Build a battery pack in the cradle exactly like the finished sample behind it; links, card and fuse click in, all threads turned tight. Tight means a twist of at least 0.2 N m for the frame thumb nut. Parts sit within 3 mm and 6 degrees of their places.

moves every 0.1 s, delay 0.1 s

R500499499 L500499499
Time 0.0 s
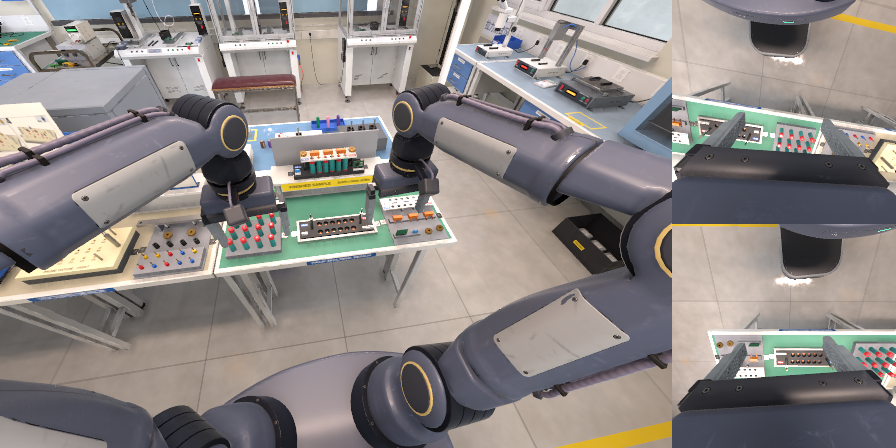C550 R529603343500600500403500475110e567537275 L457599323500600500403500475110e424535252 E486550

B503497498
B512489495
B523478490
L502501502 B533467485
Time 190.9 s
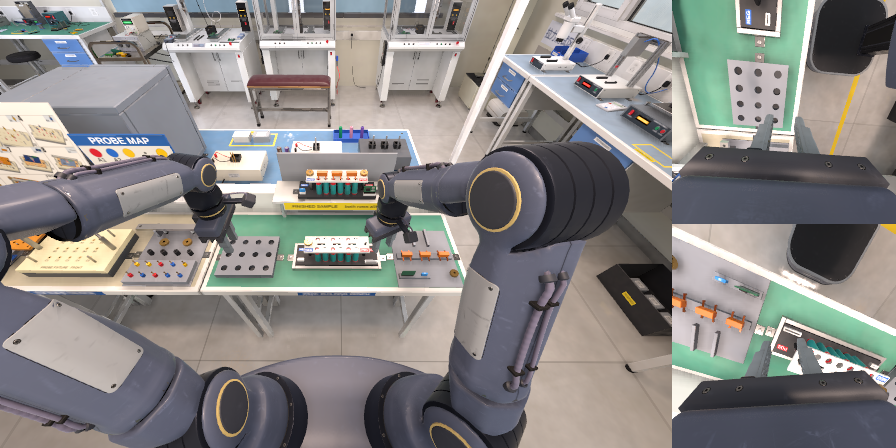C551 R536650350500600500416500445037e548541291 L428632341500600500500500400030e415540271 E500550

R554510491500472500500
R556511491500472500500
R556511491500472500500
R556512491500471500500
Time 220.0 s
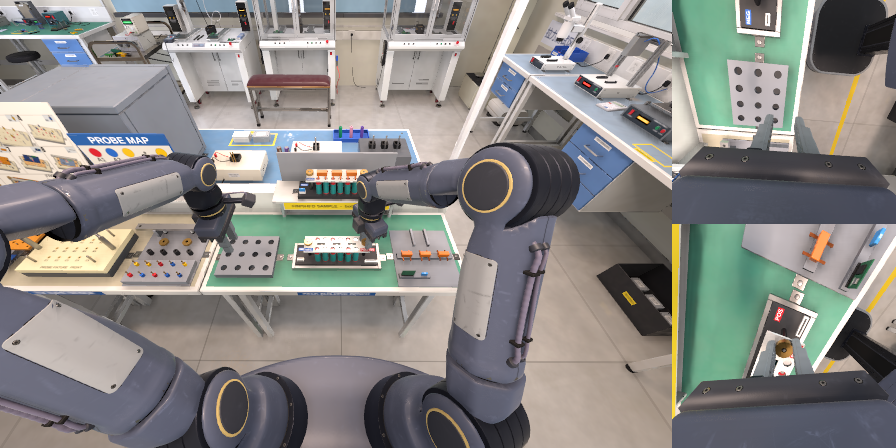C551 R519655358500600499525499403023e545548302 L428632341500600500500500400030e414540271 E500550

R500499499500559499500
R500499499500559499500
R500499499500560499500
R500499499500561500500e475500495
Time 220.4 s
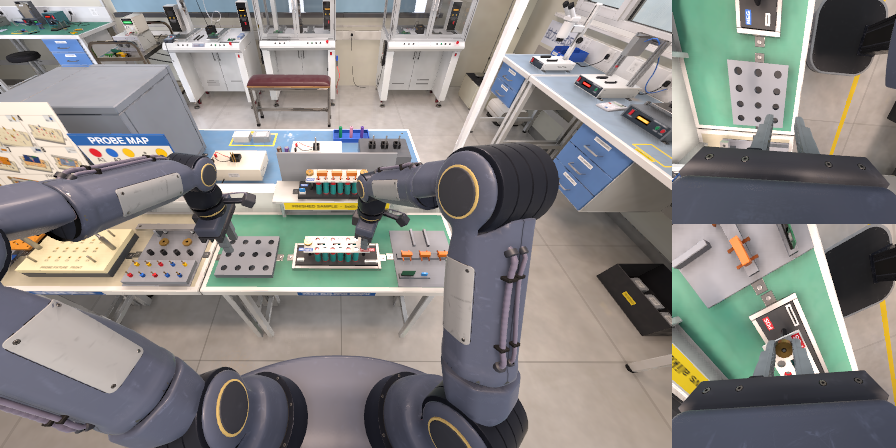C551 R519655358500600499445500417023e537547300 L428632341500600500500500400030e414540271 E500550

R500499499500560500500
R500500500500559499500
R500500500500560499500
R501500499500559499500
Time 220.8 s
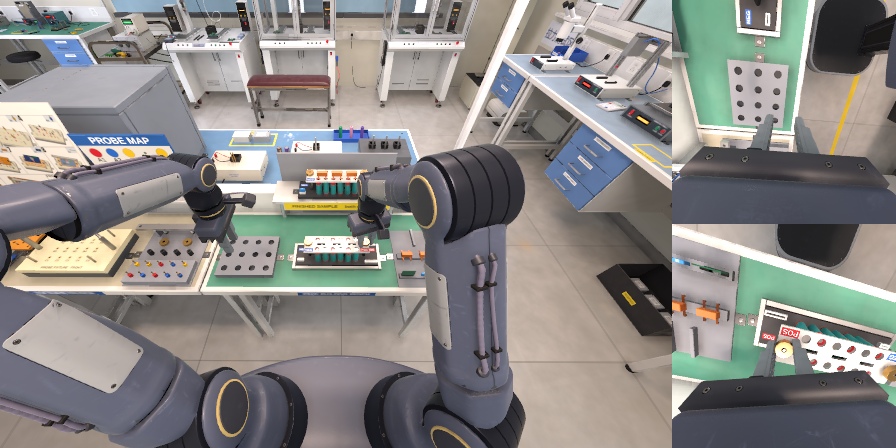C551 R519655358500600499401500487023e527548298 L428632341500600500500500400030e414540271 E500550

R501500499500559500500
R501500499500561499500e473507495
R501500499500560499500
R501500499500560499500
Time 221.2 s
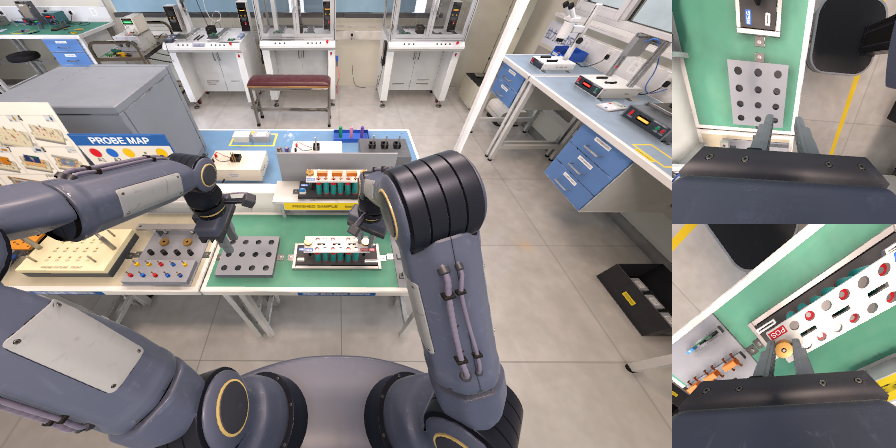C551 R519655358500600499424500565023e518550296 L428632341500600500500500400030e415540271 E500550

R501500499500559499500
R501500499500560499500e471513496
R501500499500560499500
R501500499500561499500
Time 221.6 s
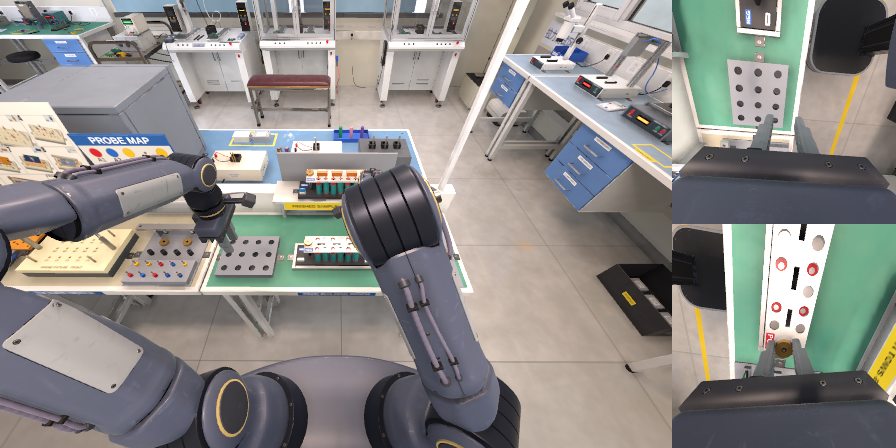C551 R519655358500600499498501600023e507554294 L428632341500600500500500400030e415540271 E500550

R502500498500560499500
R502500498500556499500
R501500498500537499500
R501500499
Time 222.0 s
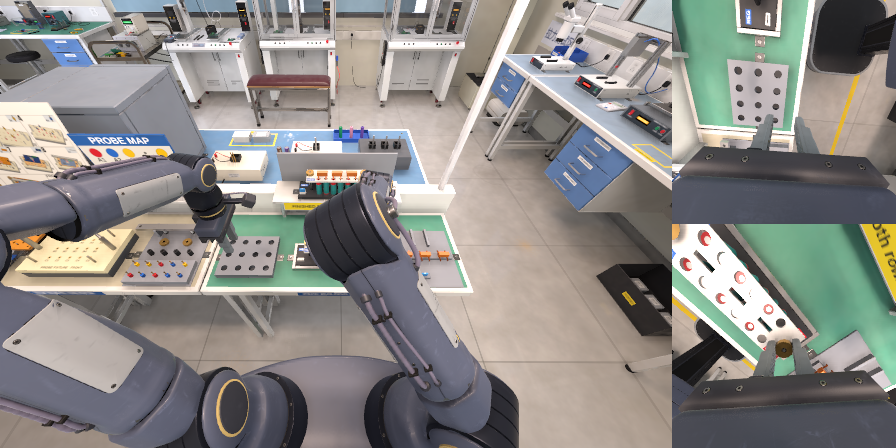C551 R519655358500600500571500571023e500559292 L428632341500600500500500400030e415540271 E500550

hold
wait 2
R501500499500500500511
R501500499500501500500
hold
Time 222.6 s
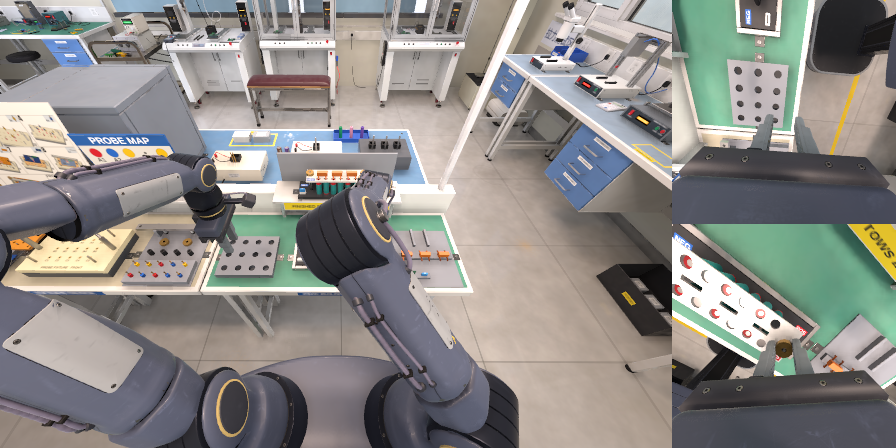C551 R519655358500600500574500567023e499559292 L428632341500600500500500400030e415540271 E500550

R501500499500496500500e499502501
R501499499500476500500e506497502
R501499499500454500500
R501499499500443500500
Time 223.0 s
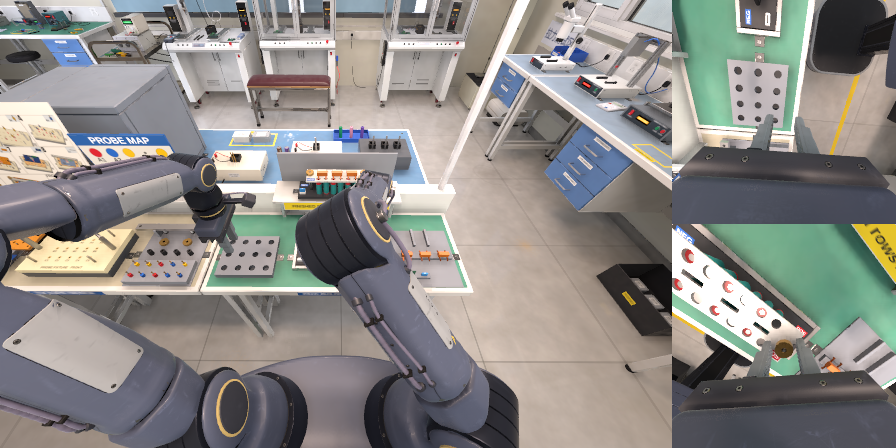C551 R519655358500600499558500581034e502557293 L428632341500600500500500400030e415540271 E500550

R501499499500441501500
R501499499500441501500
R501499499500441500500e523490505
R501499499500439500500
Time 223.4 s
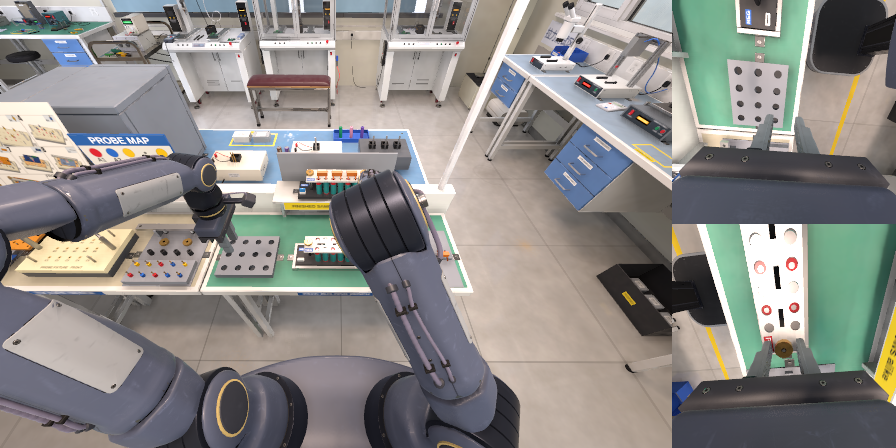C551 R519655358500600499490501600034e510553294 L428632341500600500500500400030e415540271 E500550

R501499499500440500500
R501499499500440501500
R501499499499440501500e523495506
R501499499500441500500
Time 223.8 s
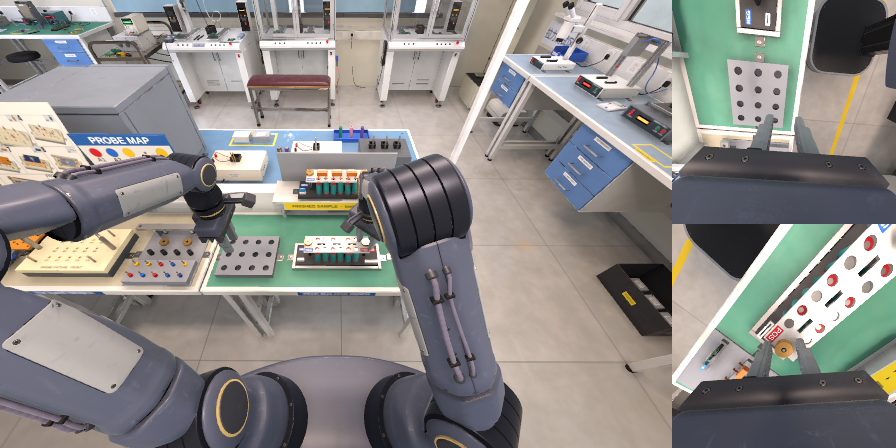C551 R519655358500600499418500557034e520549296 L428632341500600500500500400030e415540271 E500550

R500500499500440500500
R500500499500441501500
R501499499500440501500
R501499499500439501500
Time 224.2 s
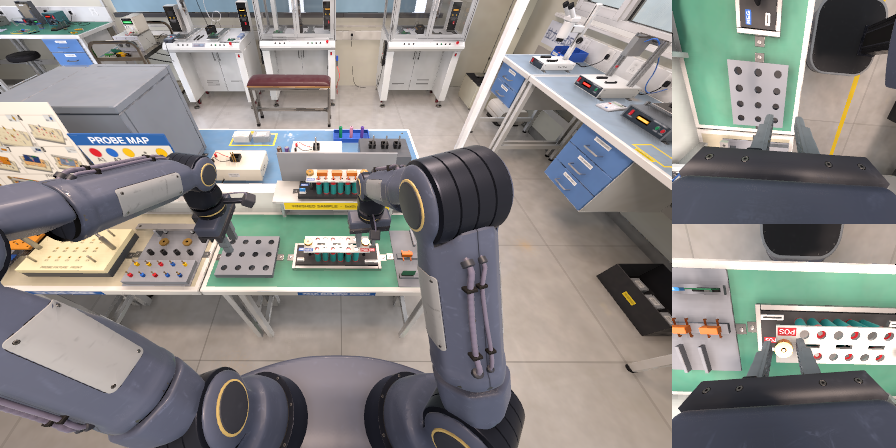C551 R519655358500600499402500478034e530547298 L428632341500600500500500400030e415540271 E500550

R501499499500439500500
R501499499500441500500e518501506
R500499499500440500500
R500500499500441501500
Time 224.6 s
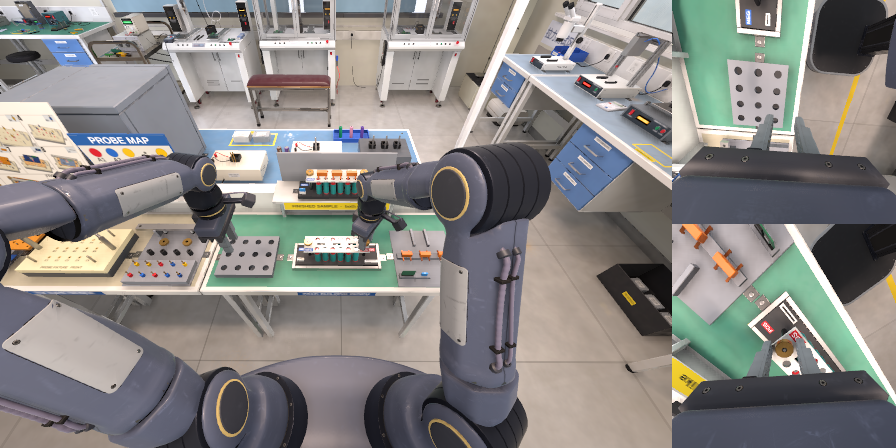C551 R519655358500600499453499412034e539547301 L428632341500600500500500400030e414540271 E500550

R501500499500439501500
R501500499500441500500
R500499499500440500500
R500499499500440501500e516505505
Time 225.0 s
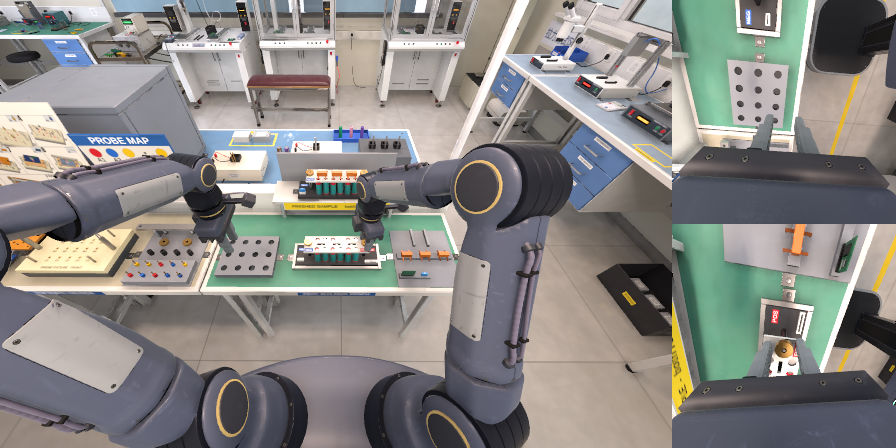C551 R519655358500600499534499406034e547549303 L428632341500600500500500400030e414540271 E500550

R501499499500440501500
R501499499500440501500
R500499499500444501466
R500500499500464500500
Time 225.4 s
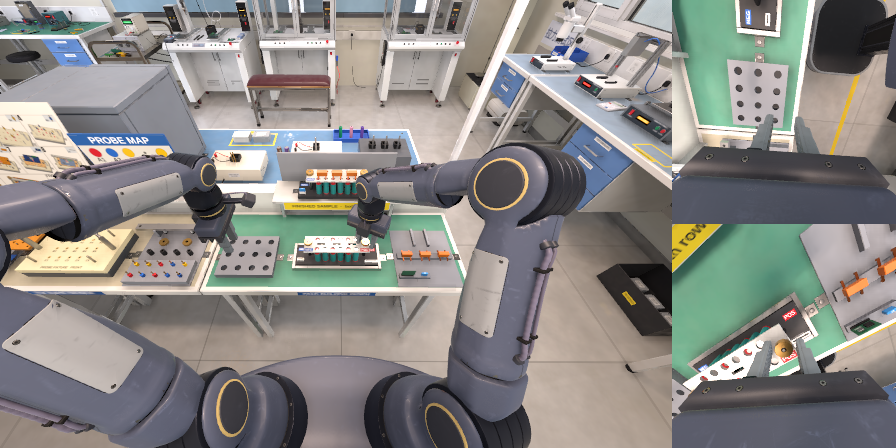C551 R519655358500600499593499464034e554551305 L428632341500600500500500400030e415540271 E500550

R500500499500484500500
hold
R501499499500505500500
R501499499501526500500
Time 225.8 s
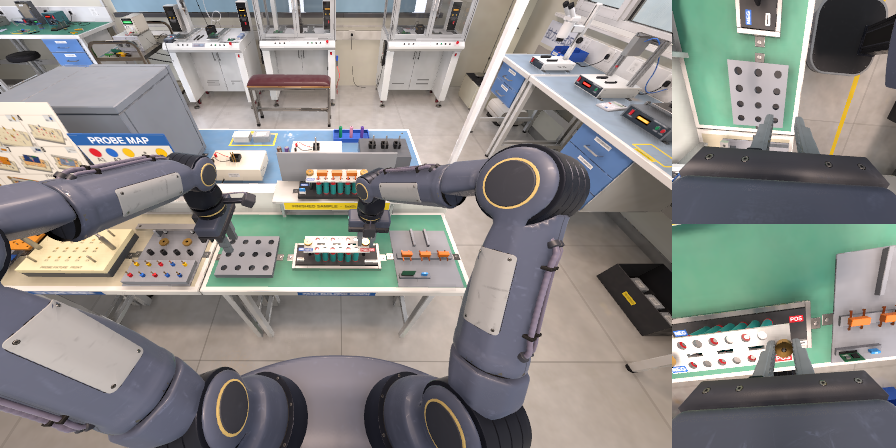C551 R519655358500600499600499496023e557552306 L428632341500600500500500400030e415540271 E500550

R501499499501547500500
R501499499500559500500e481494495
R501499499500561500500
R501499499500563499500
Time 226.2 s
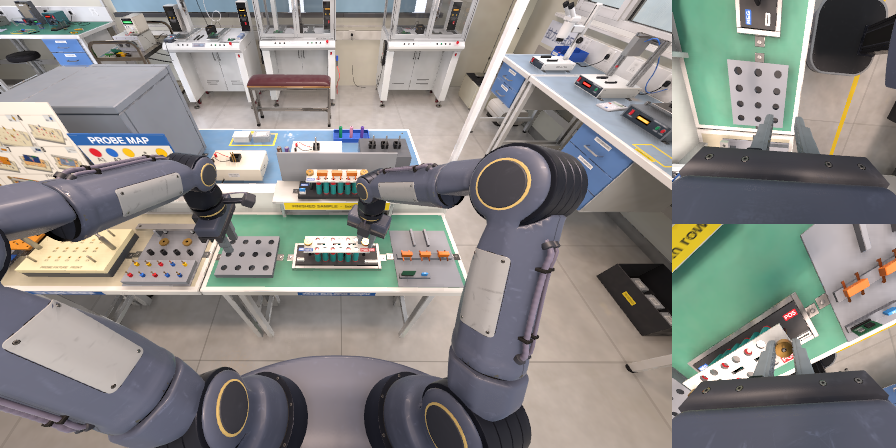C551 R519655358500600499577500436023e550549304 L428632341500600500500500400030e415540271 E500550

R501499499500561499500
R501499499500561499500
R501499499500563499500
R501499499500562499500e476498495
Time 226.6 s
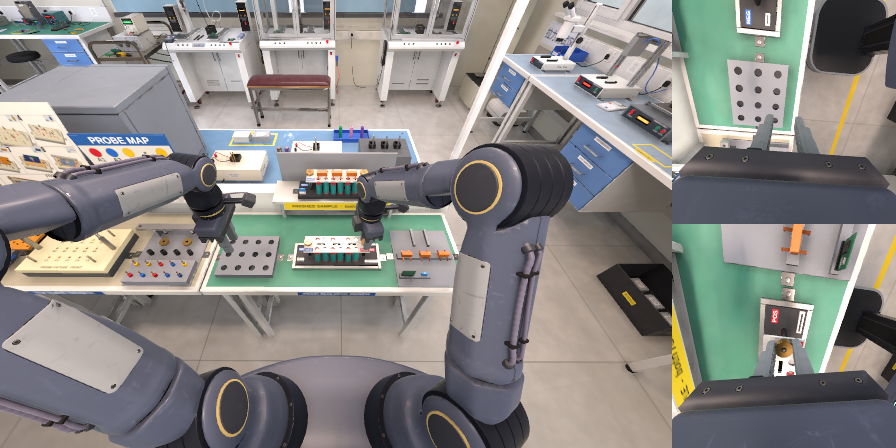C551 R519655358500600500511500401023e545548302 L428632341500600500500500400030e415540271 E500550

R501499499499558499500
R501499499500537499500
R501499499500515500500
R501499499500503500500
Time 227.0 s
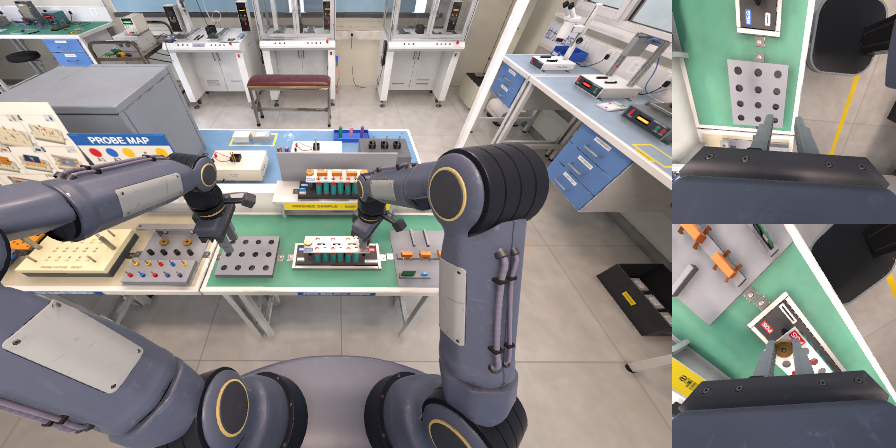C551 R519655358500600499441500420023e538547300 L428632341500600500500500400030e415540271 E500550

hold
hold
R501499499500508500500
R501499499500517500500
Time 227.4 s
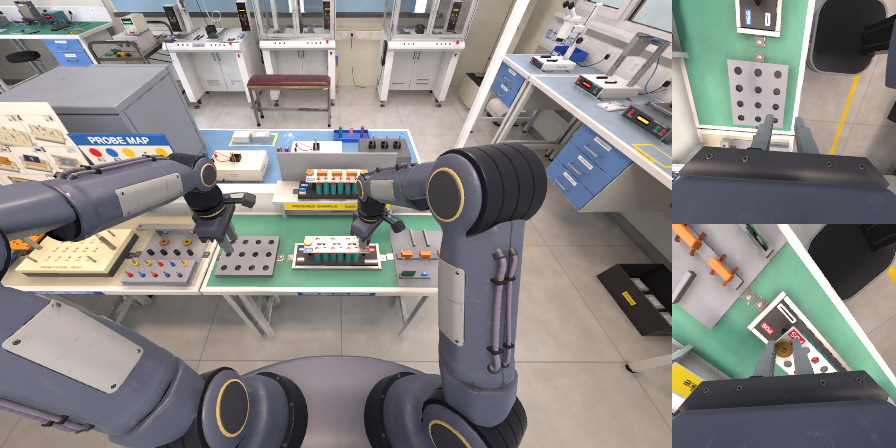C551 R519655358500600499435500424023e537547300 L428632341500600500500500400030e415540271 E500550

R501499499500522500500
R501499499500522500500
R501499499500522500500
R501499499500522500500
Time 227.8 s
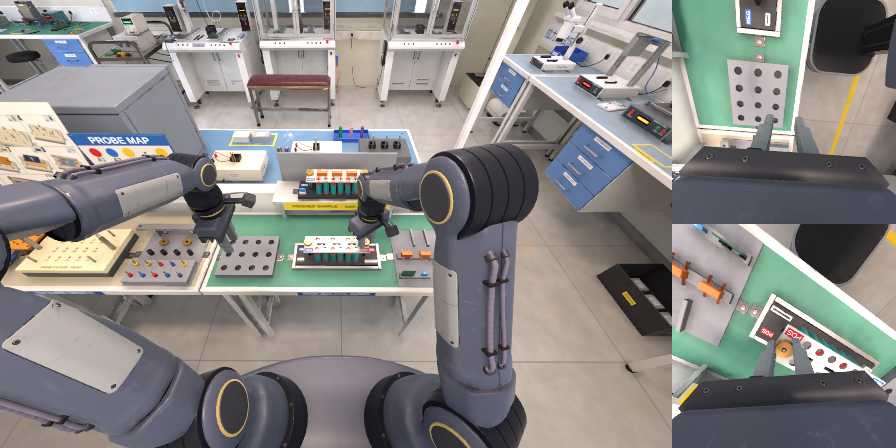C551 R519655358500600499415500447023e534547299 L428632341500600500500500400030e415540271 E500550

R501499499500522500500
R501499499500522500500
R501499499500522500500
R501499499500522499500e487502498
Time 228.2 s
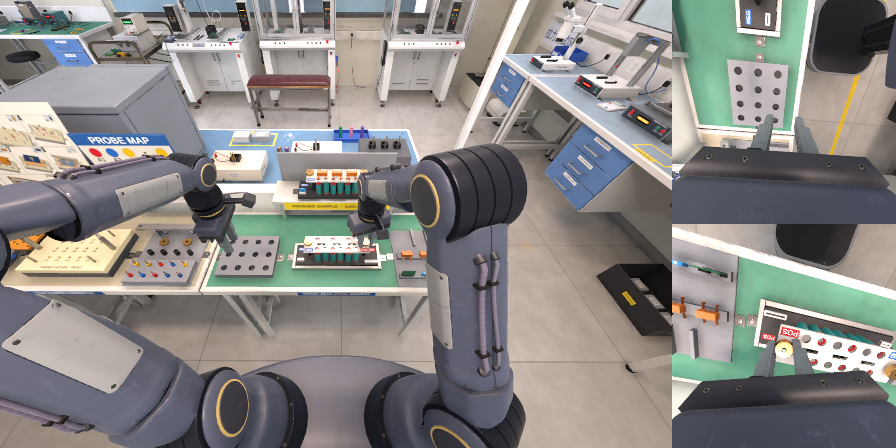C551 R519655358500600499404500471023e532547299 L428632341500600500500500400030e415540271 E500550

R501499499500522499500
R501499499500522500500
R501499499500522500500
R501499499500522500500
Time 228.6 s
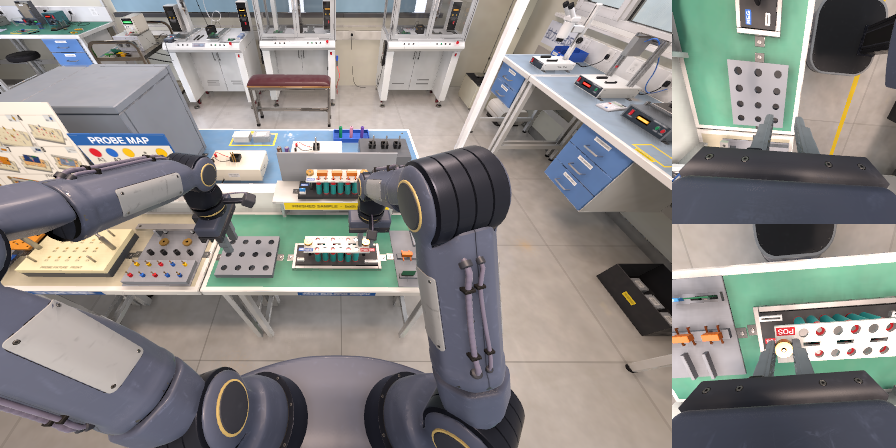C551 R519655358500600499400500502023e528548298 L428632341500600500500500400030e415540271 E500550

R501499499500522500500
R501499499500522499500
R501499499500522499500
R501499499500521500500
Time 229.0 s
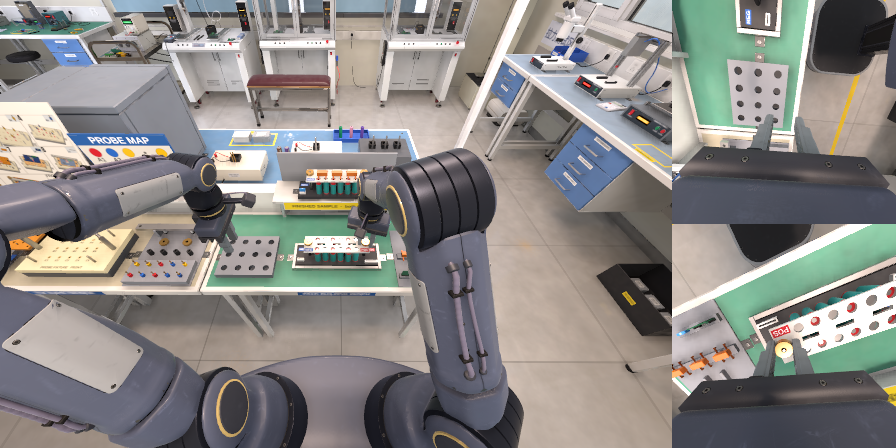C551 R519655358500600499407500536023e523548297 L428632341500600500500500400030e415540271 E500550

R501499499500516500500
R501499499500511500500
R501499499500508500500
R501499499500508500500
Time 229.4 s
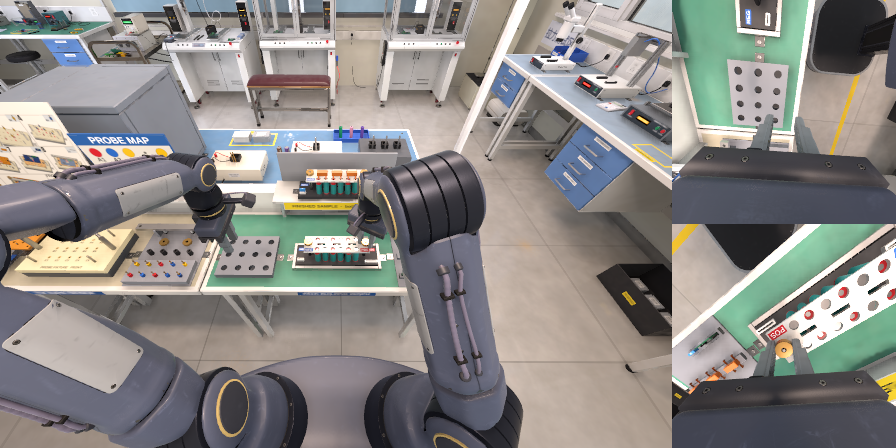C551 R519655358500600499415500552023e522549296 L428632341500600500500500400030e415540271 E500550

R501499499500508500500
R501499499500508500500e492503499
R501499499500498500500e501500501
hold
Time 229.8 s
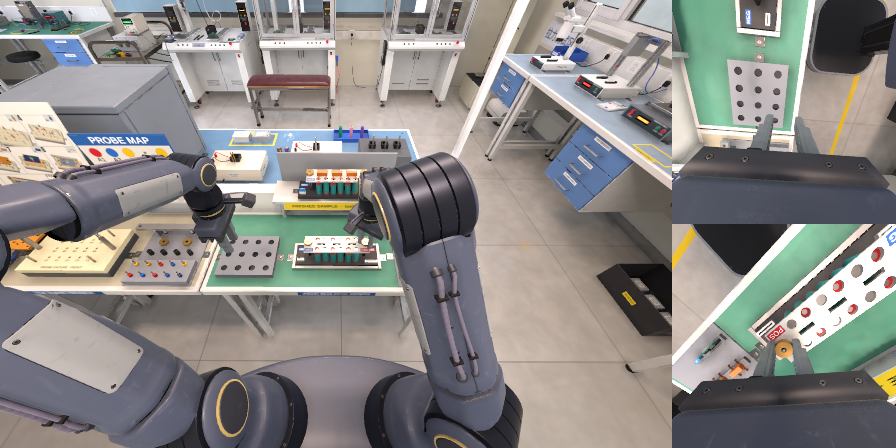C551 R519655358500600499418500557023e521549296 L428632341500600500500500400030e415540271 E500550

hold
hold
hold
R501499499500505500500
R501499499500510500500
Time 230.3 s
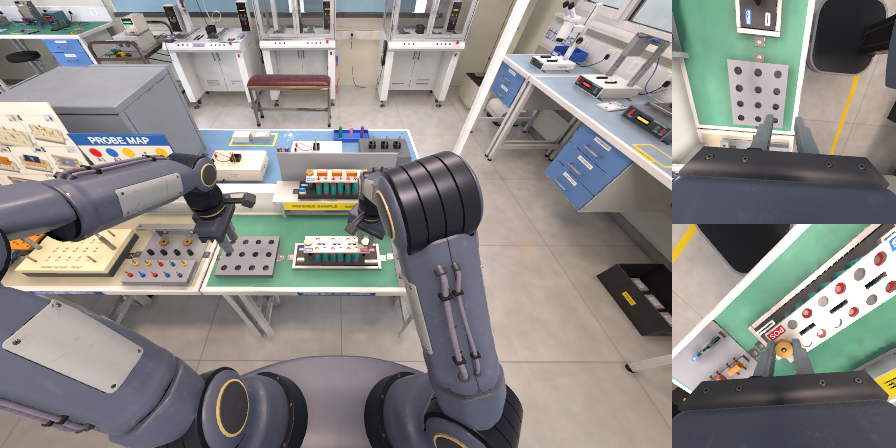C551 R519655358500600499417500556023e521549296 L428632341500600500500500400030e415540271 E500550

R501499499500514500500
R501499499500514500500
R501499499500510500500
hold
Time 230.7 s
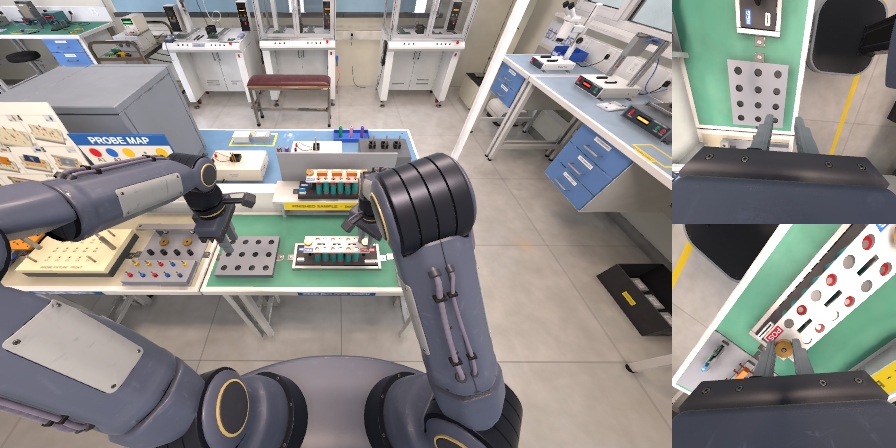C551 R519655358499600499427500568023e520549296 L428632341500600500500500400030e415540271 E500550

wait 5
R502499499
hold
hold
R502499499500508500500
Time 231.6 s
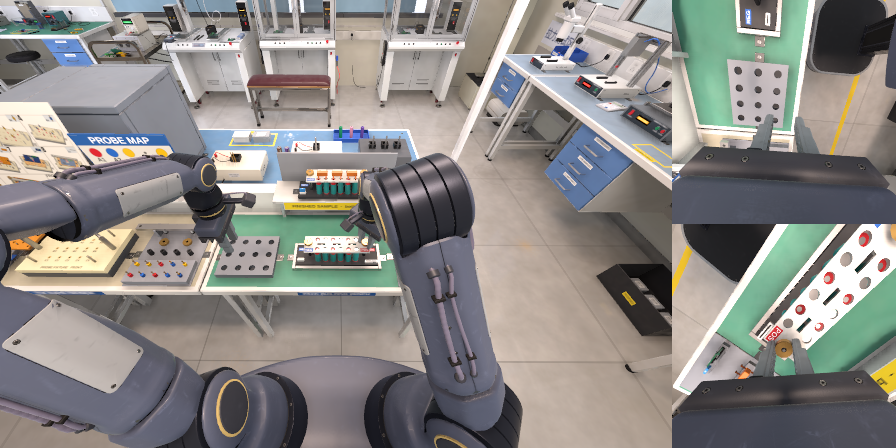C551 R519655358499600499428500569023e520549296 L428632341500600500500500400030e415540271 E500550

R502499499500514500500
R502499499500512500500
hold
R501499499500503499500
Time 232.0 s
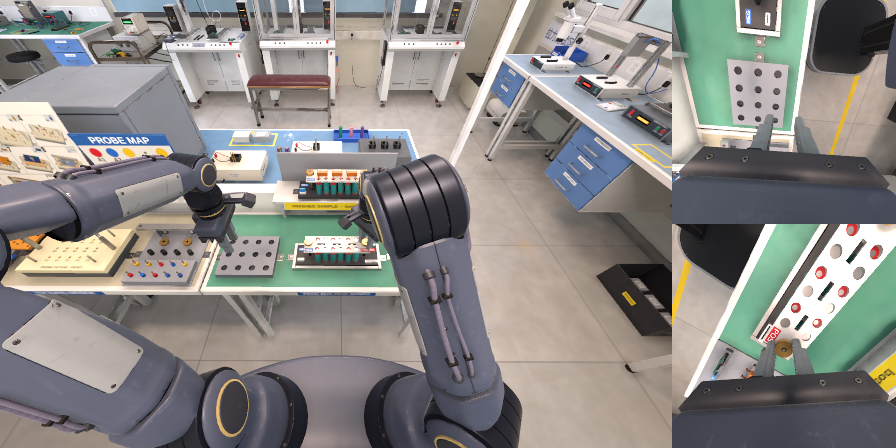C551 R519655358499600499437500578023e519550296 L428632341500600500500500400030e415540271 E500550

hold
hold
R501499499500502500511
hold
hold
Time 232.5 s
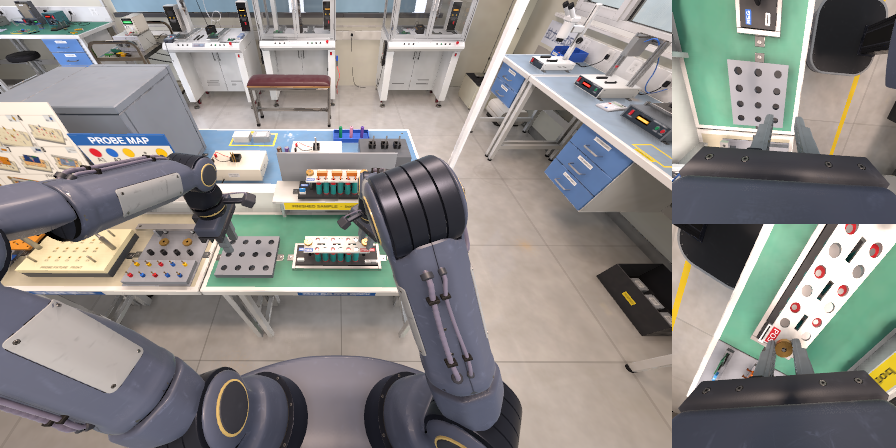C551 R519655358500600499438500578023e518550296 L428632341500600500500500400030e415540271 E500550

R501499499500501500500
hold
hold
R501494498
R501487498500500500491
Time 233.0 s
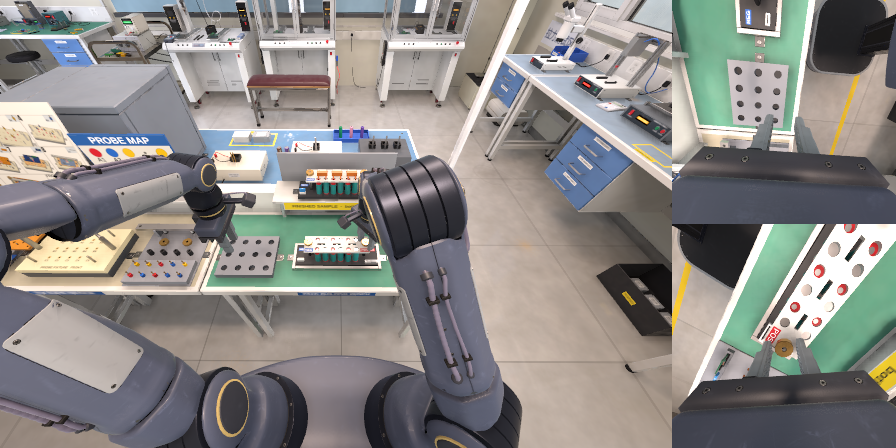C551 R519655358500600499438501579034e518549295 L428632341500600500500500400030e415540271 E500550

R502480499500499500500
R503477500500496500500
R508482499500486500500
R513490499500476500500
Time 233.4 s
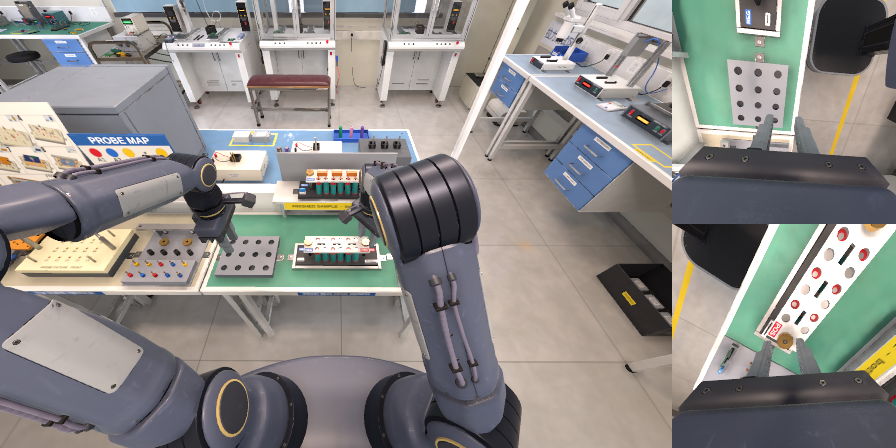C551 R520649358500600499437501577032e520547293 L428632341500600500500500400030e415540271 E500550

R518498499500470500500
R519502499500467500500
R519504499500465500500e519498505
R518505499501466500500
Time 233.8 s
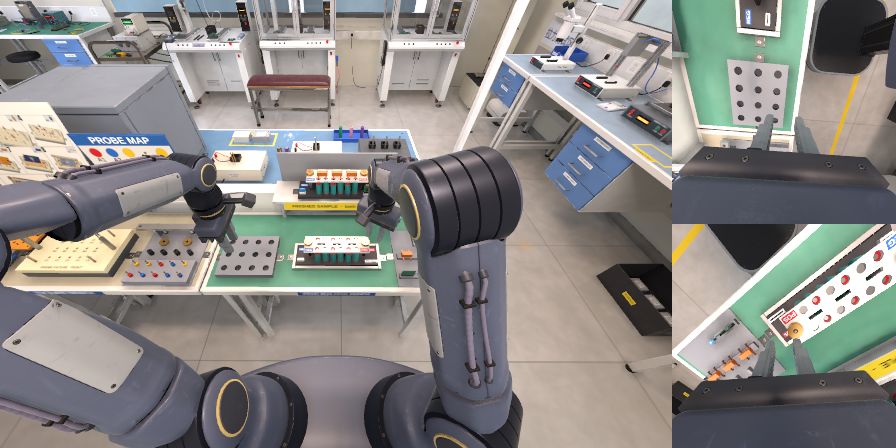C551 R527647358500600499409501542025e530544294 L428632341500600500500500400030e415540271 E500550

R518506499500466500500
R518506499500466500500
R518507500500465500500
R517507499500465500500
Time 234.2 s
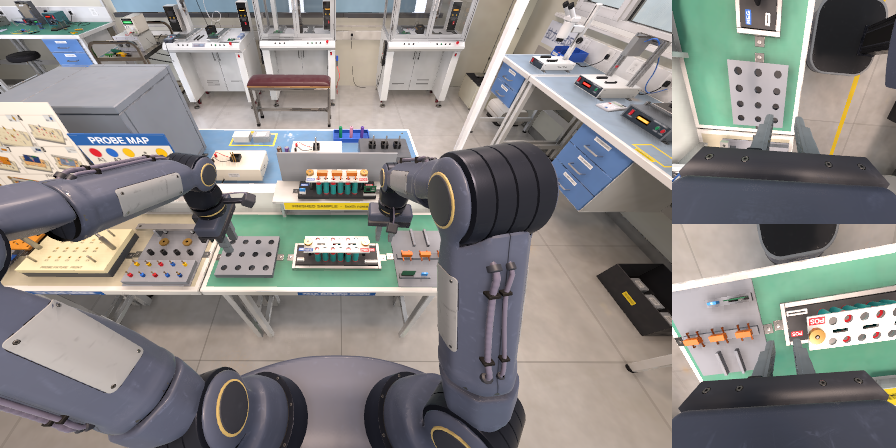C551 R534650358500600500400500494025e538544296 L428632341500600500500500400030e415540271 E500550

R517508499500465500500
R518508499500465500500
R517508499500466500500
R517509499501465500500
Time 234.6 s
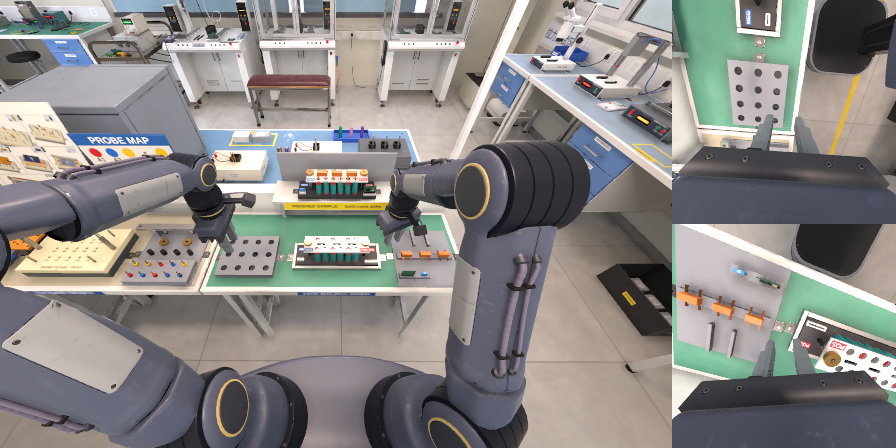C551 R541653358500600499415500448025e547545298 L428632341500600500500500400030e414540271 E500550

R517509500501465501500e516504505
R517508499500466500500e516504505
R517508499500465500500e518505505
R516509499500466500500e519505505
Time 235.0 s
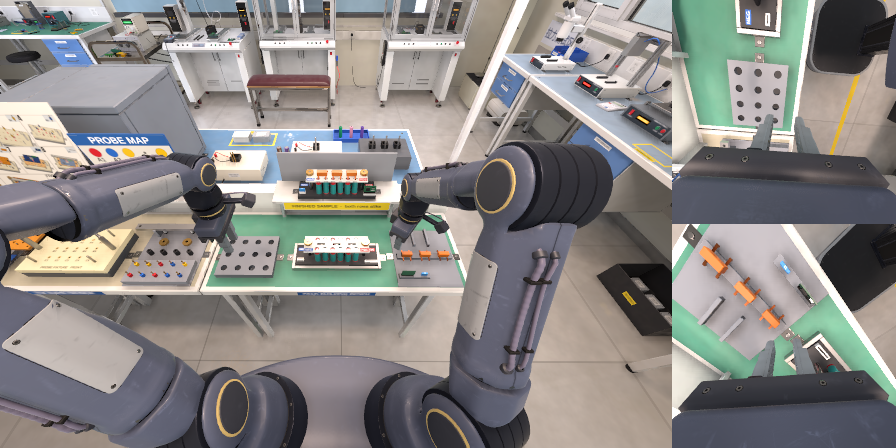C551 R547657358500600500450500413025e554546300 L428632341500600500500500400030e414540271 E500550

R516510499500467500500e517506506
R514512499500468500500e515507507
R511516499500476500500
R507518499500487500500
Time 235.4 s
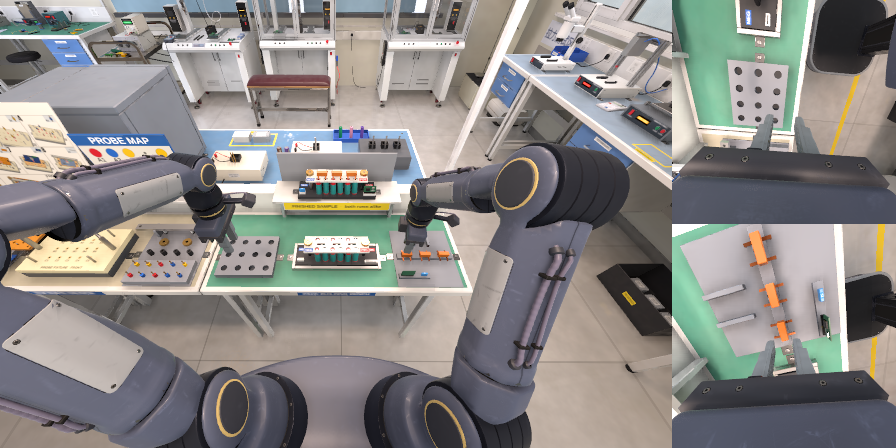C551 R553662359500600500493500400025e560549303 L428632341500600500500500400030e414540271 E500550

R504513499501495500500
hold
hold
R500499500500500500500
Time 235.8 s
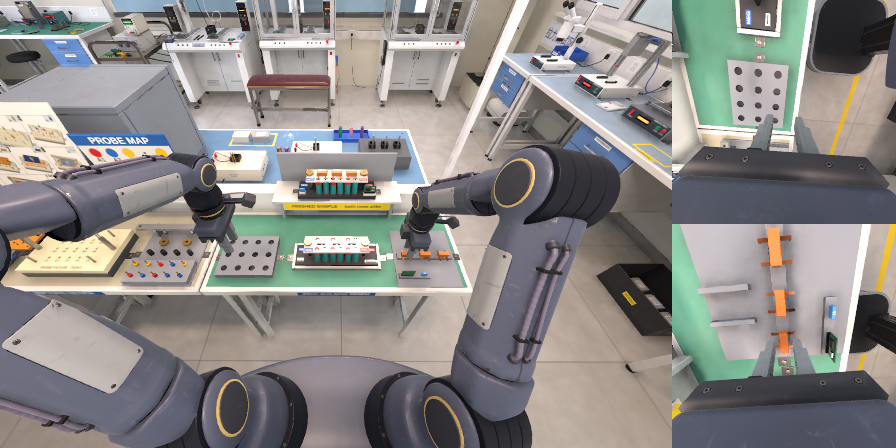C551 R555666358500600500501500400025e561551304 L428632341500600500500500400030e414540271 E500550

R500499500
hold
hold
hold
hold
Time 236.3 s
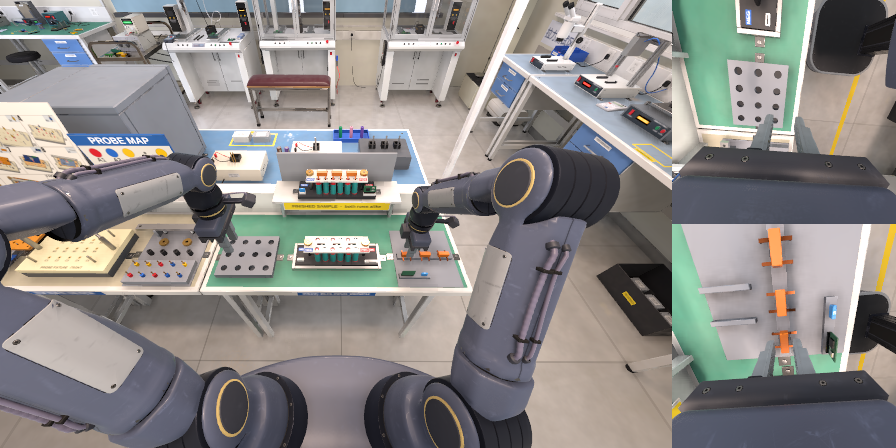C551 R555666359500600500501500400025e561551304 L428632341500600500500500400030e414540271 E500550

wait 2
R499504499
R499509499
R499512498
R499511498
R499507499
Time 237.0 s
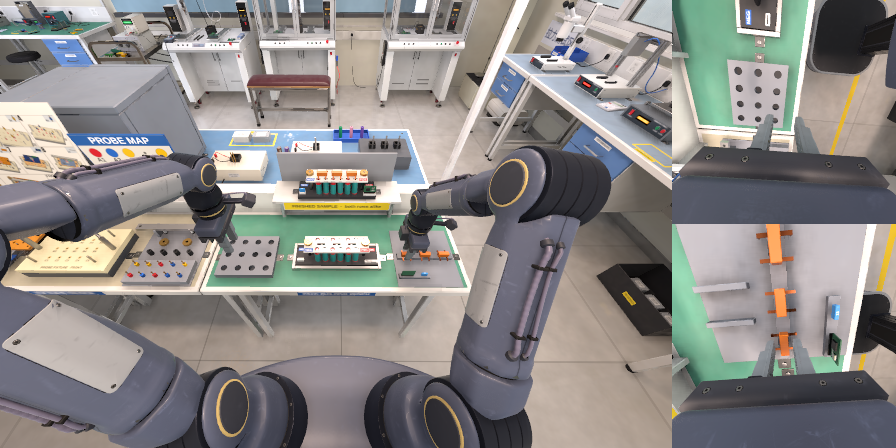C551 R554670358500600500501500400025e560553307 L428632341500600500500500400030e414540271 E500550

R500502499
hold
R501499499500500500475
hold
hold
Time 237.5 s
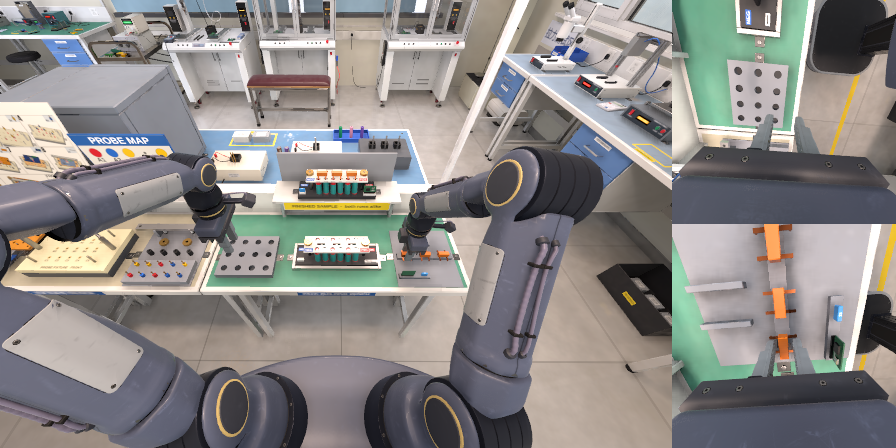C551 R554671358500600500501500400025e560553307 L428632341500600500500500400030e414540271 E500550

hold
hold
hold
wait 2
R499492499
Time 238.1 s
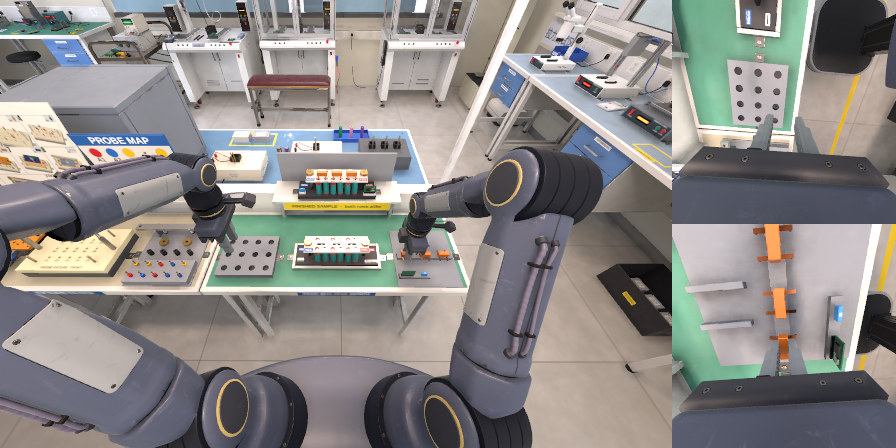C551 R554671358500600500501500400012e560553307 L428632341500600500500500400030e414540271 E500550

R497484499
R488475499
R476470499
R463466499
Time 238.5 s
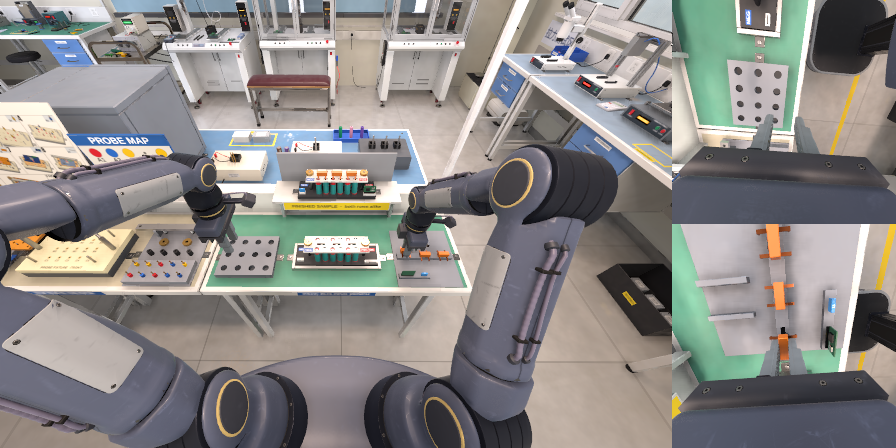C551 R549662358500600500501500400012e559549303 L428632341500600500500500400030e414540271 E500550

R455467499
R450472499
R447477499
R446485499e472499500
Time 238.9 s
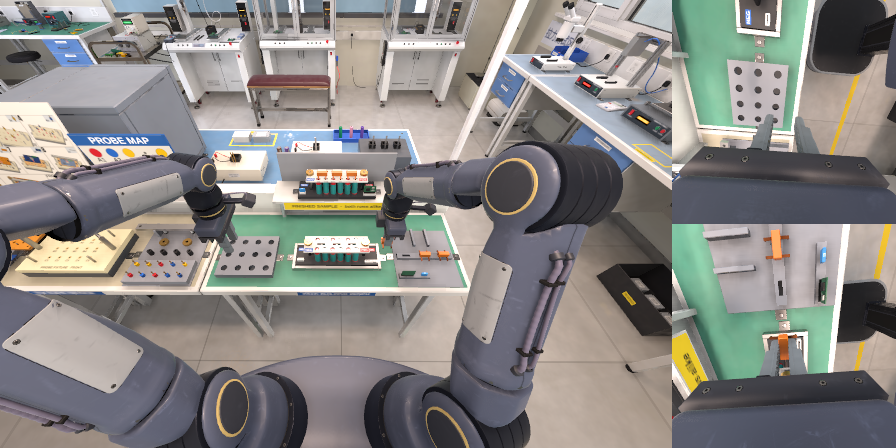C551 R533652358500600500501500400012e553546299 L428632341500600500500500400030e414540271 E500550

R444491499
R443496499
R443498498
R443500498
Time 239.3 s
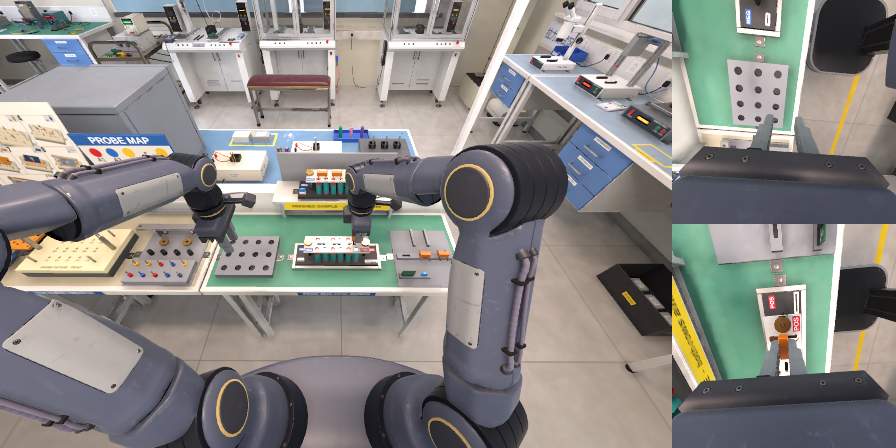C551 R510648358500600500501500400012e541546300 L428632341500600500500500400030e415540271 E500550

R444501499500501501500
R452502499
R464503499
R480502499
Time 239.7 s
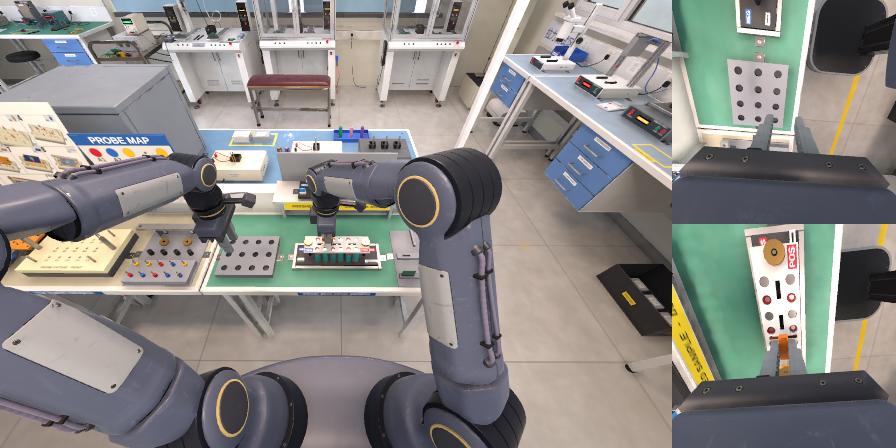C551 R487649358500600500500500400012e527551303 L428632341500600500500500400030e415540271 E500550

R493501499
hold
hold
hold
hold
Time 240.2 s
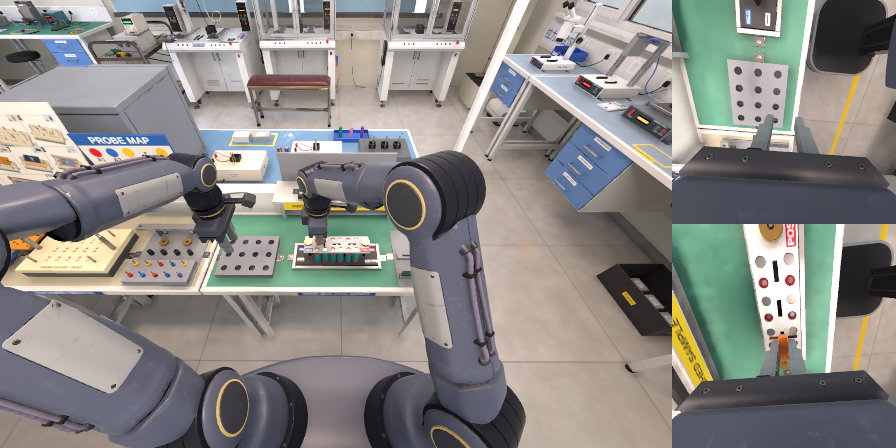C551 R485650358500600500500500400012e526552303 L428632341500600500500500400030e415540271 E500550

hold
R502499499
hold
R502499499
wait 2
R501502500
